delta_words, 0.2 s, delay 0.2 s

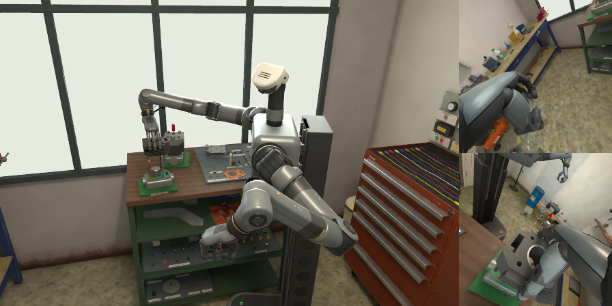R -360 704 1596, 2 100 1, 32 0 -95, 96, tips 16 -17 120, 30 111 121, 6 109 124, -18 109 120. L -22 673 739, 0 100 0, 97 0 -25, 10, tips 18 -28 107, 26 -65 109, 6 -44 75, -13 -40 67. Camera 957, 1 43 90, 100 -2 0

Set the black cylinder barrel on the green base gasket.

R left 5 down 7 near 4 tipleft 1 close 1t498522504i500482505m500487501r501488503 L right 2 tipaway 0 open 1t500500500i500500500m500500500r500500500
